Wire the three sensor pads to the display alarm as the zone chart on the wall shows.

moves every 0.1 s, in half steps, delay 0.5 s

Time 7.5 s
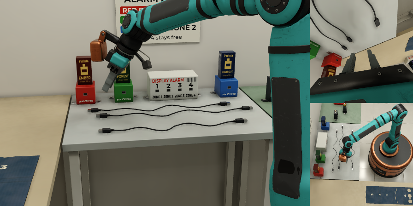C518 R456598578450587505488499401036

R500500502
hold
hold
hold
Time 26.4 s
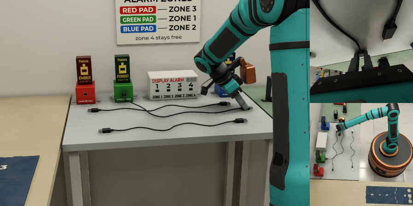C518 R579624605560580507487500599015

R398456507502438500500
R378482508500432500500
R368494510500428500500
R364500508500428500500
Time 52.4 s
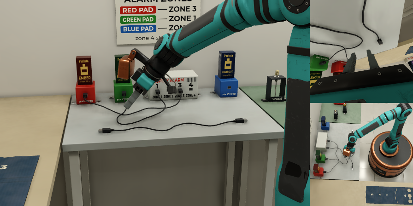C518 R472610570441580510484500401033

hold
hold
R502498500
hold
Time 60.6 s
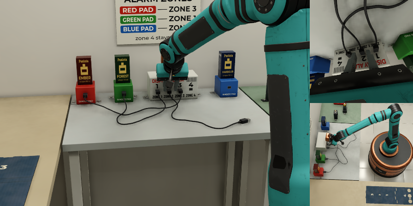C518 R511612626496579561400500494030

R615506408499568498500
R615506408499568498500
R615506408499568498503
R614506409499570498500
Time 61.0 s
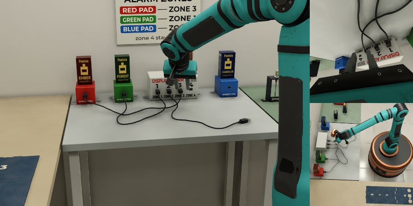C518 R522607614512579560402500521030

R613506410499568499500
R605506414499564499500
R595504423498558499500
R576504438497546501500
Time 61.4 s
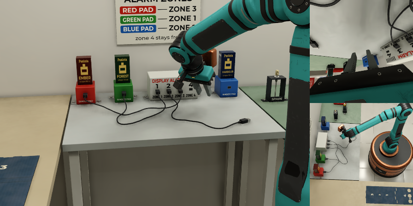C518 R543608597536580548420499560030

R556502454498534499500
R533500472500520500500
hold
hold
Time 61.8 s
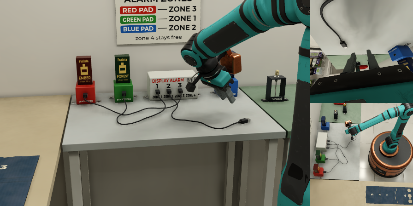C518 R559610584550580534445499584033

hold
R498508499498492499500
R494518498498482499500
R489536496498468499500
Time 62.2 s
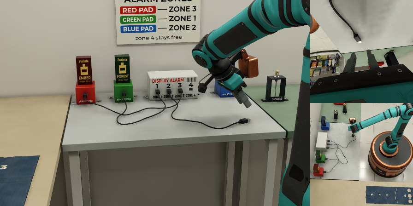C518 R572610574557580519469499595033

R487548495500462500500
R488556497500468500500
R493554497500480500500
R496542498
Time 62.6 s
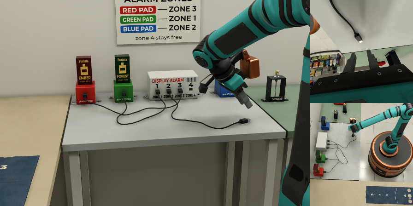C518 R572611574557580519469500595033

R499528497500496500500
R501514498
hold
hold
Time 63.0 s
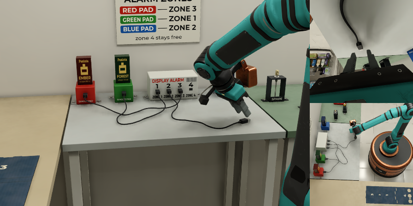C518 R571618573553580528453500588033

R500498500500500500467
hold
hold
hold
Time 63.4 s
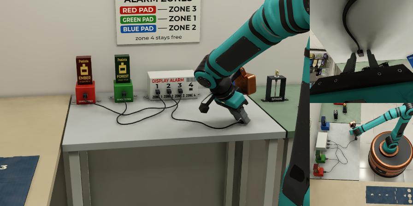C518 R570624573552580530449501586033

hold
hold
R501478498500498500500
R502458501500492500500
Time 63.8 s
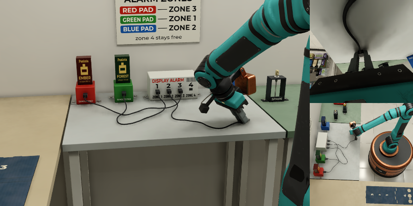C518 R570624573552580530449501586015

R501432517502480501500
R501422536502464501500
R503434566502448501500
R503458588500438500500
R506482605501430498500
R503496612503428500500
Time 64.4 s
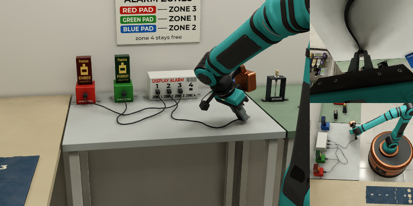C518 R570622574552580530448501585015

R503500613503426500500
R504502611502428503500
R506500606501432502500
R505504599503438501500
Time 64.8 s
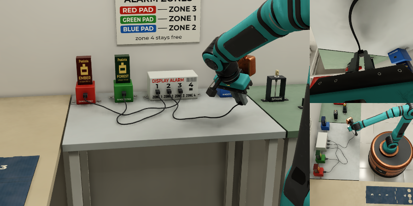C518 R571611585540580544425501566015

R503506597502444501500
R500514597502450502500
R498518591502458502500
R497520572502470500500
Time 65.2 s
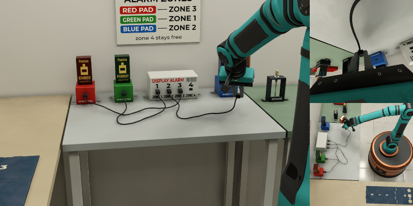C518 R571611601521580555406501535015

R498516546
hold
R497502506
hold
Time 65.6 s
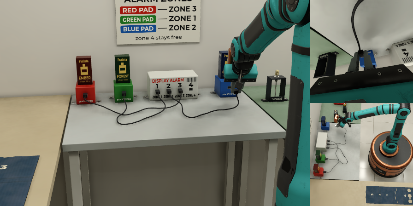C518 R571613620499580559400500499015

hold
hold
hold
hold
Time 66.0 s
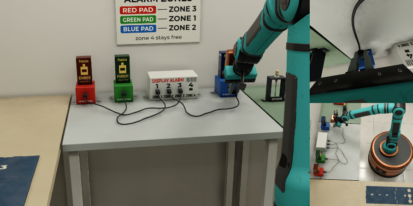C518 R571616628493580560401500489015

R498496498
R498496498500498500500
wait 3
R499496506502500500500
R498494516504500500500
R497494524
R497496528
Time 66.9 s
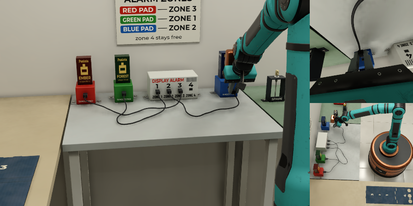C518 R571616628493580560401500488015

R497496526
R497498524
R496496520
R496496518
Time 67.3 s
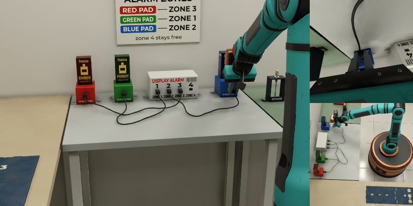C518 R571616630492579560401500488015

R496498516502500500500
R498498516504500500500
R498498518506500501500
R498498520
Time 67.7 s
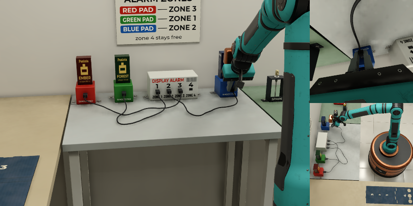C518 R570616634492579561401500488015

hold
hold
R498498502502500500500
R498496496500500500500
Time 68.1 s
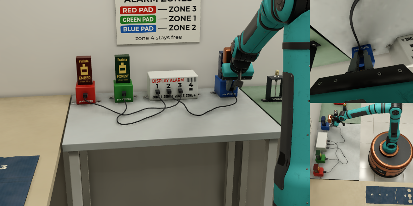C518 R570615636492579561401500488015

R499496494
hold
hold
R501496494500500500515
hold
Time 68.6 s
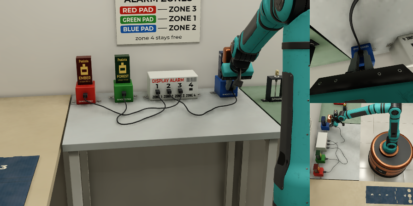C518 R570615638492579561401500488015

hold
R498498498
R498496496
R500484486
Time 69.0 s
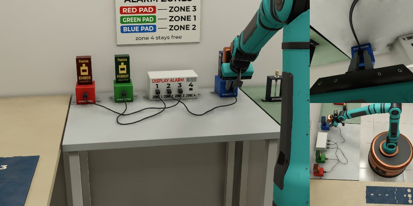C518 R570615638492579561401500488015

R499466472500500500506
R488442450
R472426434500500500519
R443418423
R417418420498500500514
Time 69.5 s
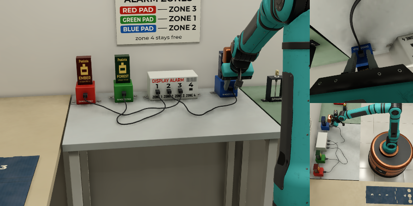C518 R570615637492579561401500488030

R399420419
R391422421498500500515
R391422421
R389424420500500500515
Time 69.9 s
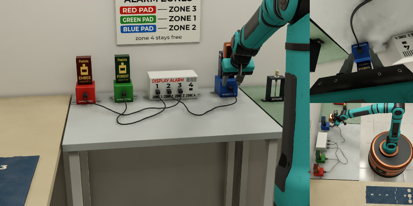C518 R569610633492579561401500488046

R388424421
R388426421498500500511
R396430428
R407436435498500500505
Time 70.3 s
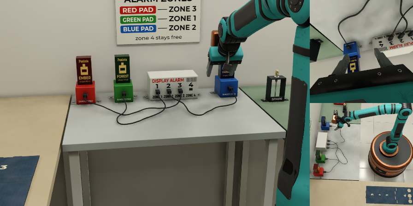C518 R554595618493579560401500488079

R427450448
R446462460
R470478477
R487488491
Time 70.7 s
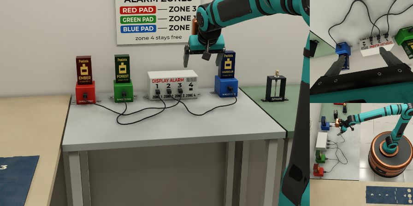C518 R535583605493579560401500489105

hold
hold
R500498498
hold
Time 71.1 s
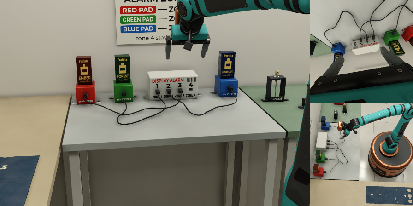C518 R522574595494580560401501489110

hold
hold
hold
hold
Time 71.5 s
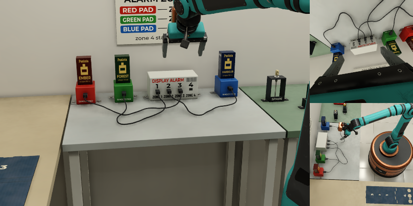C518 R520573594494580560401501489110

hold
hold
hold
hold
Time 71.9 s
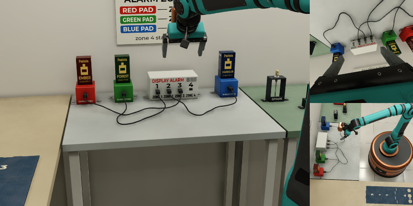C518 R520573594494580560401501489110

hold
hold
hold
hold
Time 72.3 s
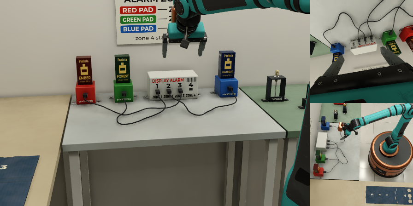C518 R520573594494580560401501489110

done
